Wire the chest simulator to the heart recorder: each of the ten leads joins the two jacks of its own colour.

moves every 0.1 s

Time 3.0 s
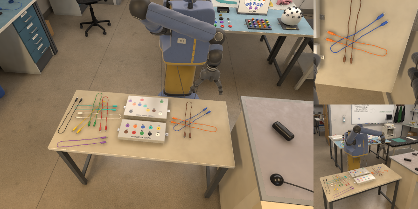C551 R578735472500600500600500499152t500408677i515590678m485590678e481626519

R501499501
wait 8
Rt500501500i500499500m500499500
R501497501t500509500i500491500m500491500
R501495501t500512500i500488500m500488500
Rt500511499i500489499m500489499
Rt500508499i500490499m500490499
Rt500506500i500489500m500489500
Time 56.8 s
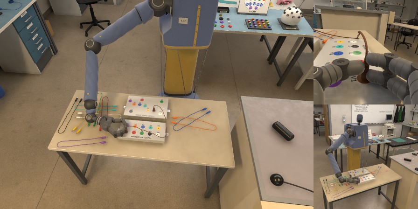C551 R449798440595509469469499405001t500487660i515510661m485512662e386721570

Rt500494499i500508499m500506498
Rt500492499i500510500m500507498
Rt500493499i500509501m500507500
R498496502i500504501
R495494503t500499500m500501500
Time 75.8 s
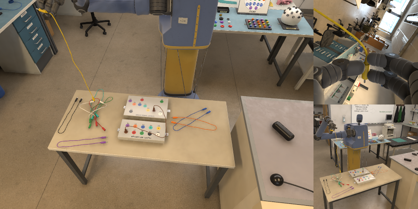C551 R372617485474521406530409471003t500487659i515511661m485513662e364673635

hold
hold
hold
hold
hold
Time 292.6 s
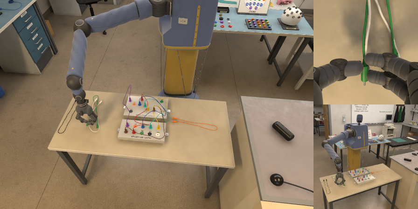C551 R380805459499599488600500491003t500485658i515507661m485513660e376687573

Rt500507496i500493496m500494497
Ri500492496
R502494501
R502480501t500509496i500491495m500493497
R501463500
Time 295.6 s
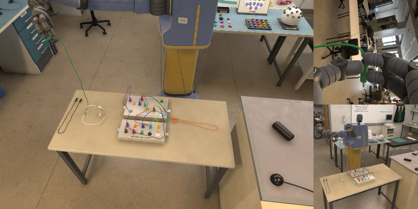C551 R377635463548521415486406469001t500485660i515506662m485511660e364668633

R502488501
Rt500520486i500482488
R501498502t500519487i500483489
hold
hold
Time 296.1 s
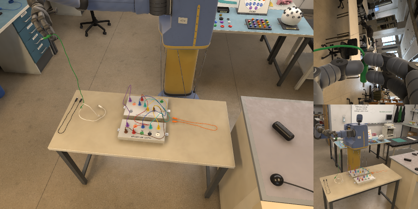C551 R377634463548521415486406469001t500485660i515506662m485511660e364668632

R503498502
R503498502
hold
hold
hold
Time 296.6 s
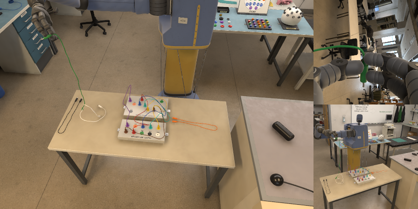C551 R377634463548521415486406469001t500485660i515506662m485511660e364668632

hold
hold
hold
hold
hold
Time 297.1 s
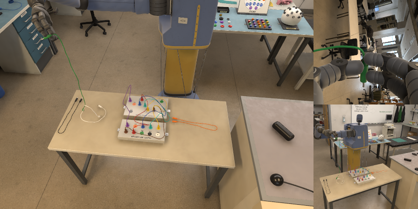C551 R377634463548521415486406469001t500485660i515506662m485511660e364668632

hold
hold
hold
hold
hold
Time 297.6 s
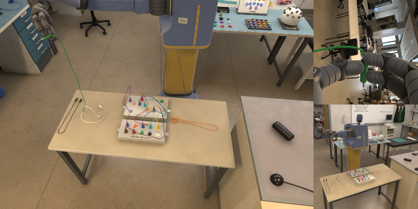C551 R377634463548521415486406469001t500485660i515506662m485511660e364668632

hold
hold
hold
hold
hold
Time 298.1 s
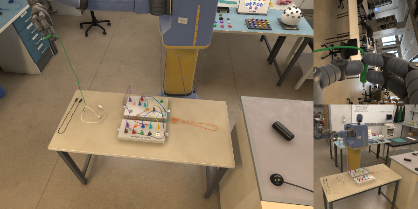C551 R377634463548521415486406469001t500485660i515506662m485511660e364668632

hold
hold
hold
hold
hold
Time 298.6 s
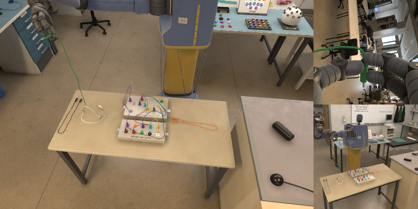C551 R377634463548521415486406469001t500485660i515506662m485511660e364668632

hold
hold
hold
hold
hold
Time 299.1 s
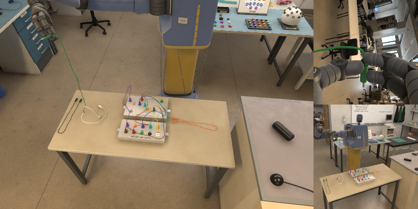C551 R377634463548521415486406469001t500485660i515506662m485511660e364668632

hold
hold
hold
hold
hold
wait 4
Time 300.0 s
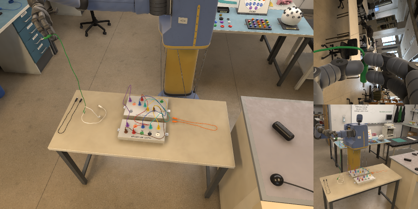C551 R377634463548521415486406469001t500485660i515506662m485511660e364668632

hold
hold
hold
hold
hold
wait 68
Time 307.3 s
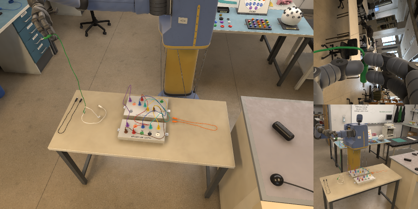C551 R377634463548521415486406469001t500485660i515506662m485511660e364668632

R507482501
R513466501
R519452501t500520486i500482488
R522447501t500519487i500483489
R520450501
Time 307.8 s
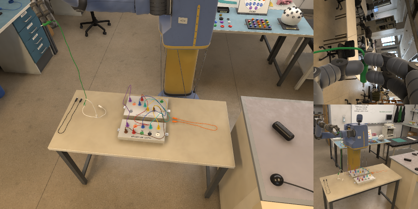C551 R383617463548521415486406469001t500485660i515506662m485511660e364666623

R516458501
R509475501
R504490502
hold
hold
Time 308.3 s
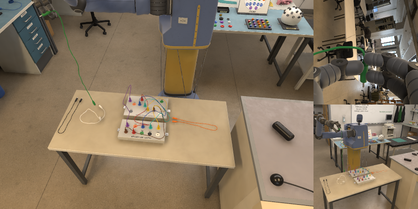C551 R387606463548521415486406469001t500485660i515506662m485511660e365663615

hold
hold
hold
R502499501
R501499501
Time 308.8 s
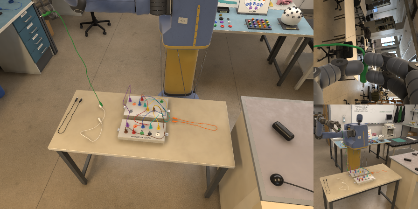C551 R387607463548521415486406469001t500485660i515506662m485511660e365663615

hold
hold
hold
hold
hold
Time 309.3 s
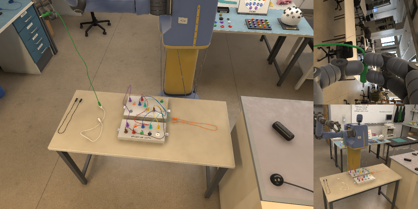C551 R387607463548521415486406469001t500485660i515506662m485511660e365663615

hold
hold
hold
hold
hold
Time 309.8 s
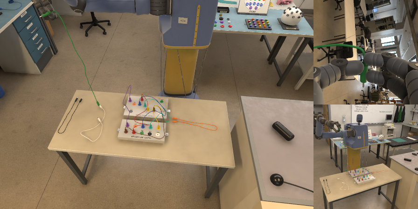C551 R387607463548521415486406469001t500485660i515506662m485511660e365663615

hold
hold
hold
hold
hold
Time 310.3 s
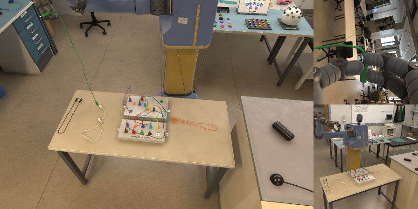C551 R387607463548521415486406469001t500485660i515506662m485511660e365663615

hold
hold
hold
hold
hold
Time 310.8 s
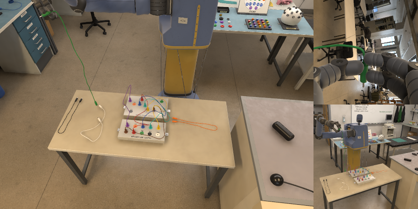C551 R387607463548521415486406469001t500485660i515506662m485511660e365663615

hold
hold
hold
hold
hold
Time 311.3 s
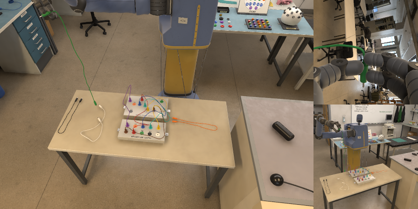C551 R387607463548521415486406469001t500485660i515506662m485511660e365663615

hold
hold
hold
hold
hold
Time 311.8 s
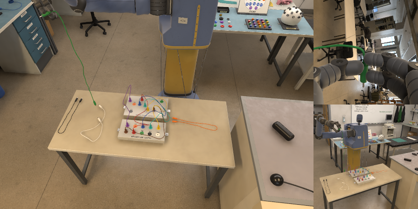C551 R387607463548521415486406469001t500485660i515506662m485511660e365663615

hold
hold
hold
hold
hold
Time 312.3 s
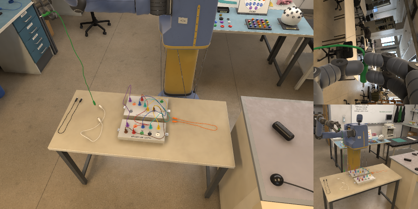C551 R387607463548521415486406469001t500485660i515506662m485511660e365663615

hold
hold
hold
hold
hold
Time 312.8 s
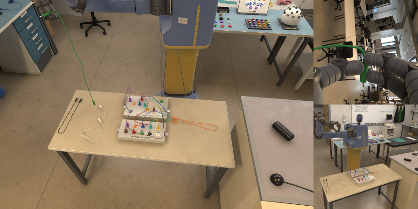C551 R387607463548521415486406469001t500485660i515506662m485511660e365663615

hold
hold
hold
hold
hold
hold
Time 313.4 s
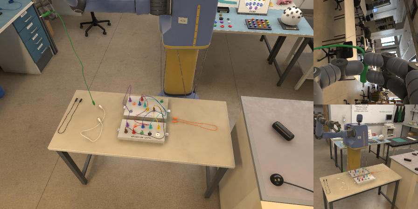C551 R387607463548521415486406469001t500485660i515506662m485511660e365663615

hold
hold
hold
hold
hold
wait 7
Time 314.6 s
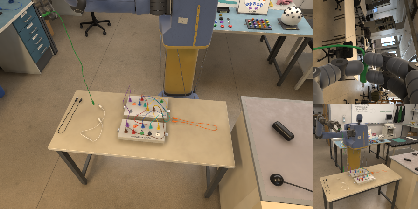C551 R387607463548521415486406469001t500485660i515506662m485511660e365663615

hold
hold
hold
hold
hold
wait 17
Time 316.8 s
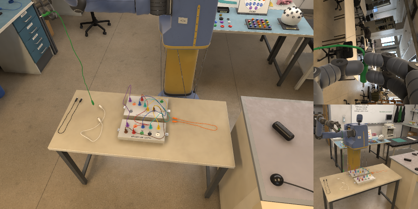C551 R387607463548521415486406469001t500485660i515506662m485511660e365663615

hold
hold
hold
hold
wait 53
R519498498
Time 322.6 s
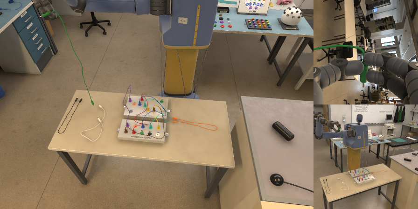C551 R387607463548521415486406469001t500485660i515506662m485511660e365663615

R538498494
R555497490
R563497488
R567497487500499500500e502496490
R567498487e502495484
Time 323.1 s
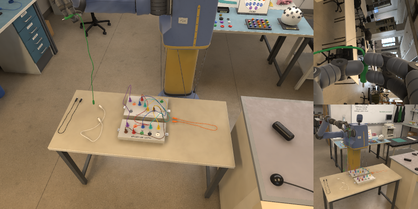C551 R415607456548521415486406469001t500485660i515506662m485511660e365662610

R572496487501498499500t500521485i500481487m500483490e503493479
R574499486502497498500t500519487i500483489m500485491e505493472
R568497487502497498500t500520486i500482488e506493470
R567498487503497498500e507493467
R567498487503497498500t500519487i500483489e510490464
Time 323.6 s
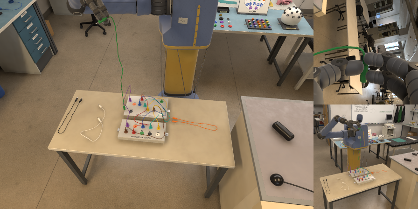C551 R449607449552523418485408464001t500485660i515506662m485511660e369657594

R567498487504496497500e512491461
R567497487504496497500e514489460
R567498487505495497500e516489459
R567498487505495496500e518489459
R567498487506495496500e521489457
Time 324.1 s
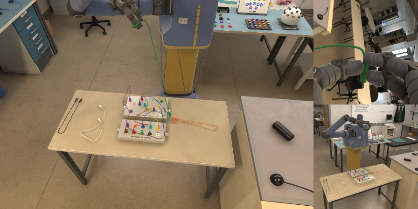C551 R488607441560527425482413454001t500485660i515506662m485511660e378650571

R567498487506495496500e523490457
R567498487506495496500e525492457
R567498487506494495500e527494457
R566498487506494495500e529494458
R566498487506494495500e530494460
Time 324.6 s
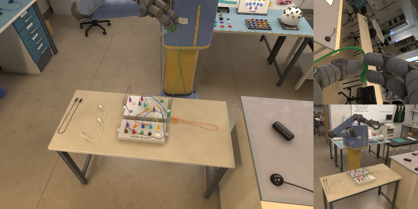C551 R522607434569531435481421442001t500485660i515506662m485511660e393644546

R567499487506494495500e533495460
R566503487506494495500t500520486i500482488e533499462
R562512488506494495500t500522484i500480487m500483489e530508465
R550530491506494494500t500524482i500479485m500481488e519522474
R534548493506494494500t500525481i500478484m500480487e507536484
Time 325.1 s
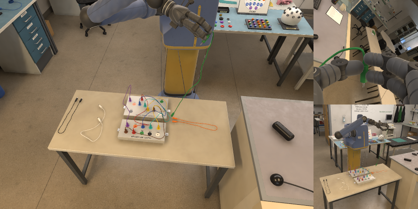C551 R552613427578531446481429432001t500485660i515506661m485511660e410644527

R516560497505494494500e495546495
R505565500505494494500e489550502
R500567501505494494500t500523483i500479486m500482488e486551507
R500568501505494495500t500521485i500481488m500483490e487549508
R501567502505494495500t500519487i500483489m500485491e489546509
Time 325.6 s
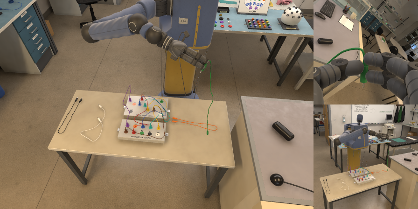C551 R556651426587528458483439423001t500485660i515506662m485511660e406667527

R500567504505495495500e489543511
R497566508505495495500e488543515
R494564514505495496500e487540518
R489562522504496496500e483536524
R487560527503496496500e480533530
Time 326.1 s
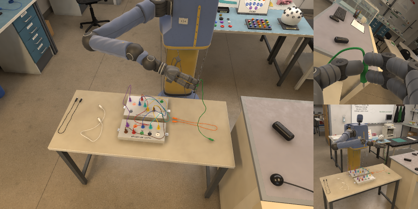C551 R553682432591524467484447417001t500485660i515506662m485511660e399688536

R484557531503496497500t500520486i500482488m500484490
R484556532503497497500t500519487i500483489m500485491
R485556533503497498500
R484555533502497498500t500520486i500482488e482519534
R484555533t500519487i500483489e482515535
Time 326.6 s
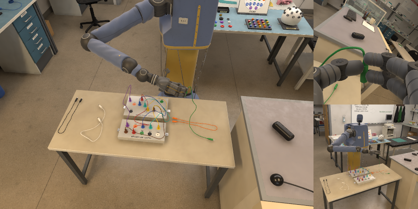C551 R543716450594521473486452413001t500485660i515506662m485511660e388701554

R484556534e483513535
R484555534
R483554535502500499500
R480548540507504497500
R477541546513509496500
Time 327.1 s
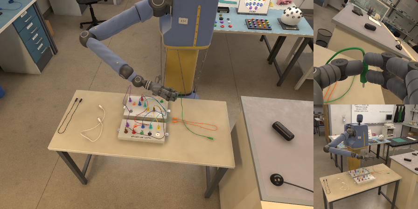C551 R534741467594520472483456412001t500485660i515506662m485511660e380708573

R476536550516512494500e479493553
R476535551516512492500e481490552
R476536550516512491500t500520486i500482488e484489549
R476537549515511491500t500523484i500480487m500482489e487488544
R476539548514510490500t500525482i500479485m500481488e490490539
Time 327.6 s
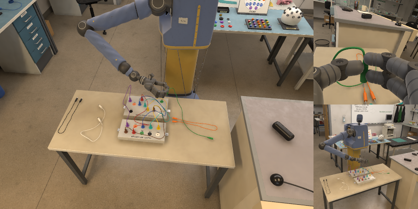C551 R519763495588517456458489410000t500485660i515506662m485511660e370702599

R478542546513509490500t500525481i500478484m500480487e493493531
R482546538510507493500t500525481
R487548529506505495500
R494545516
R499536506
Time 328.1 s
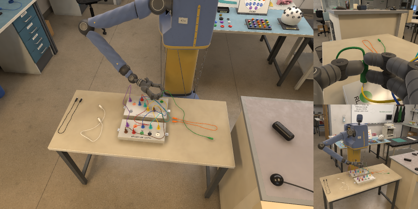C551 R511787509585514450449506414000t500486660i515506662m485511661e369705609

R501519500t500523483i500479486m500481488
R501506501t500521486i500481488m500484490
Rt500519487i500483489m500485491
hold
hold
hold
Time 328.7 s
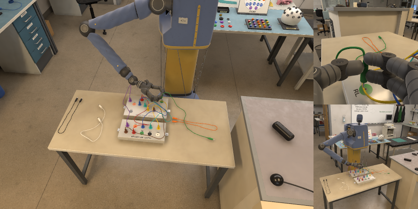C551 R511790510585515450449506414000t500486660i515506662m485511661e370708608

R500499500
R500499500
hold
hold
hold
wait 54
